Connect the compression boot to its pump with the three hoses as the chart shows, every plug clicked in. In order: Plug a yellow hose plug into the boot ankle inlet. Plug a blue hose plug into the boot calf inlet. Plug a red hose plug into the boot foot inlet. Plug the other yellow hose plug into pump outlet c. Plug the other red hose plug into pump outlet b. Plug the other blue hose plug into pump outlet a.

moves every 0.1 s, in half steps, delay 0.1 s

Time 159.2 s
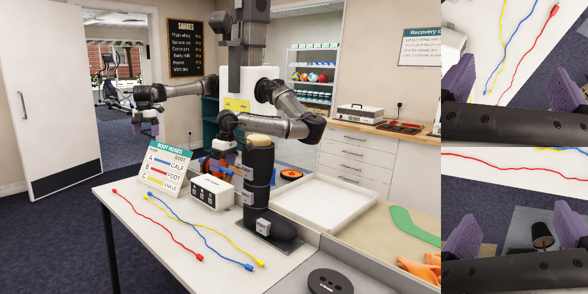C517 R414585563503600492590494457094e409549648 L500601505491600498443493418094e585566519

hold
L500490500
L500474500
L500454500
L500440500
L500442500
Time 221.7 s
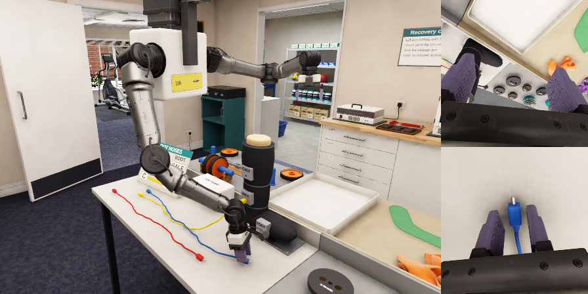C517 R520675469520597490460499408034e443586483 L601548587504600491595493468094e566523663

R500500500498500498500
R498500500496500490500
R496502500491500482500
R494502502489500476500
R496502504489500474500
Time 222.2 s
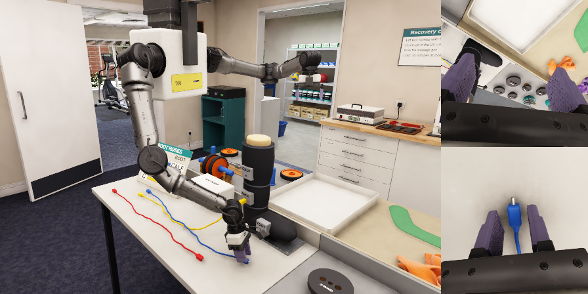C517 R520675469526596487460499409034e439587484 L601548587504600491595493468094e566523663

R496502502489500476500
R496500500491500478500
R498500500496500486500
hold
hold
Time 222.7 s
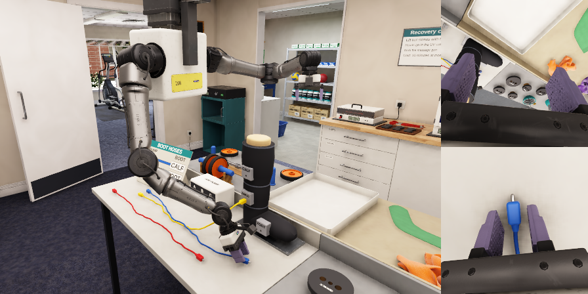C517 R519675469544588480460499409034e431590486 L601549588504600491595493468094e566523663

R502506500500508500500
R502512500500514500466
R502510502500512500500
hold
hold
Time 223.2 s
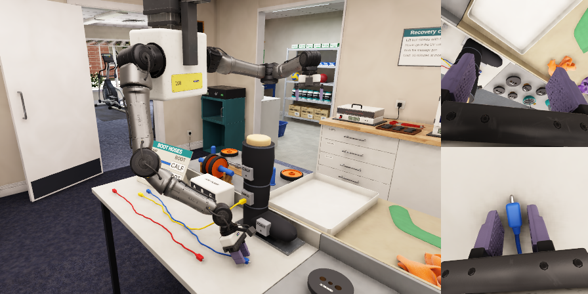C517 R520677470543587477454500411032e433591489 L602548588504600492595493468094e566523663

hold
hold
hold
hold
R500476500500496500500
R500452502500490500500e469490467
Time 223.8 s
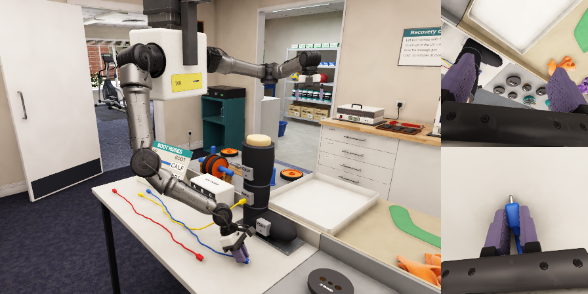C517 R520677469543587477453499412016e433591489 L601548588504600491595493468094e566523663

R498436508500478500500
R497432518500468500500
R493434532502462500500
R489438540502462500500
R487440544502462500500
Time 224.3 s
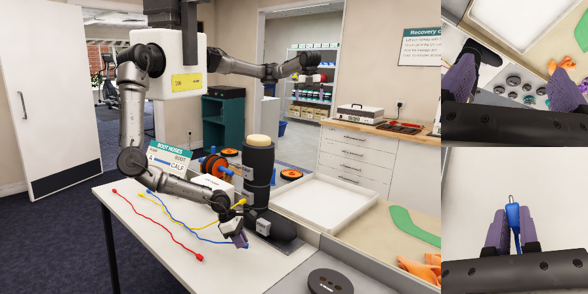C517 R519661473546587486473499404016e423586478 L601548588504600491595493468094e566523663

R488440548500460500500
R488440548500460500500
R486440547500460500500
R486440547502462500500
R486442547502462500500
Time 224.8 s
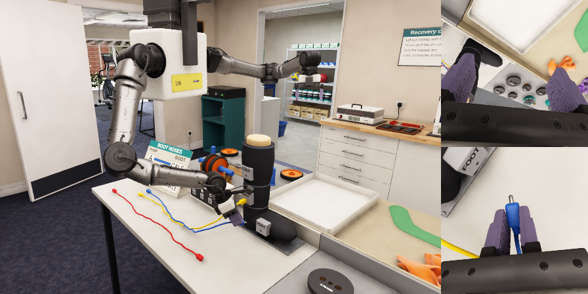C517 R515645485548587503507499400016e417580468 L601548588504600491595493468094e566523663

R488440548502460500500
R488440546500460500500
R491438544500460500500
R491440544500462502500
R495438544500462502500
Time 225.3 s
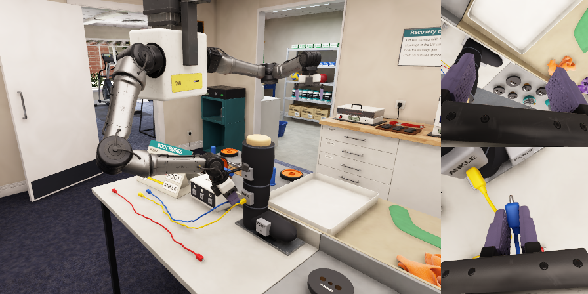C517 R511630497545587519541499409016e417572459 L601549588504600491595493468094e566523663

R497440542502462500500e529472473
R501448534502468500500
R503462524500478500500
R502480514500488500500
hold
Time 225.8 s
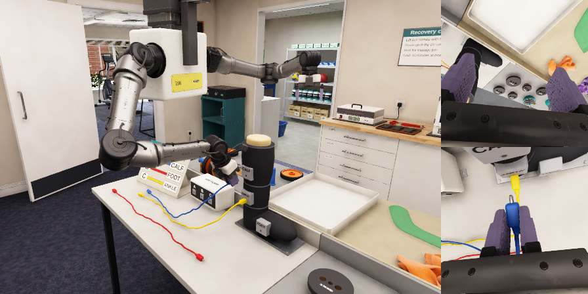C517 R511616507537588531565500424016e422567453 L601548587504600491595493468094e566523663

hold
R502500500
hold
R504498500
R516496503
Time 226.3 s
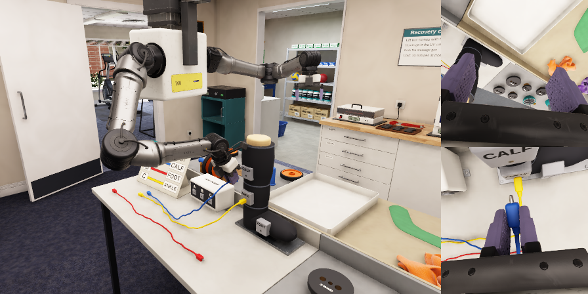C517 R511615507536588532567500426016e423566453 L601548588504600491595493468094e566523663

R528492509
R531492515
R525496517
R521500515
R516500513
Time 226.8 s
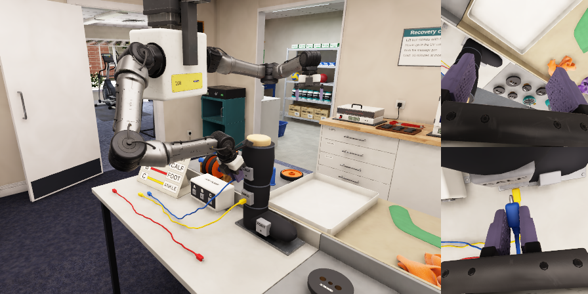C517 R517614510536588532567500426016e429568455 L601548588504600491595493468094e566523663

R514498512
R514498514
R518498513
R521498515
R523496517
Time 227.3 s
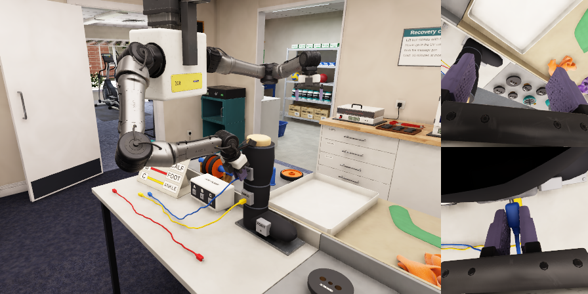C517 R519614512535588532567500426016e433569457 L601549587504600491595493468094e566523663

R525496521
R521496515
hold
hold
R510498506502500498500
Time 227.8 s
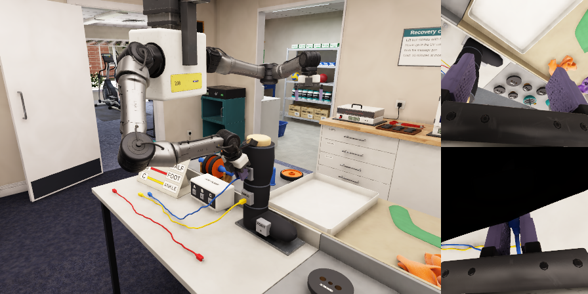C517 R520614513534589531567500425016e435570458 L601549587504600491595494468094e566523663

R500500498500500500500
R498500496
hold
hold
R500500498500500500511
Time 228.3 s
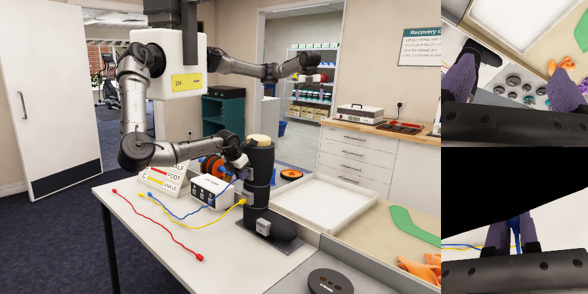C517 R520614513534589531567501426016e434570457 L602548588504600491595493469094e566523663

hold
hold
hold
hold
hold
R494486496500500500505
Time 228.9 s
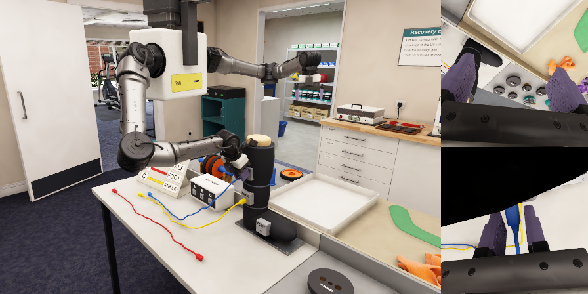C517 R520614513534589531567501425027e434570457 L601548588504600491595493468094e566523663

R486462488500502500500
R471460479500512500500
R455482471500526500500
R441508472500536502510
R439524472500540502500
